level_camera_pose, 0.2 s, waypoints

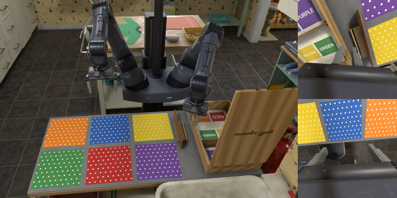R -210 726 982, 0 100 0, -99 0 -11, 110. L 232 839 883, 0 100 0, -93 0 38, 22. Base. Camera 946, 1 62 78, 100 -2 0
R448681496500600500401500489110 L558710471500600500407500538022 B500500500

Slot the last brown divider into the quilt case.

L552710473500600500403500523022
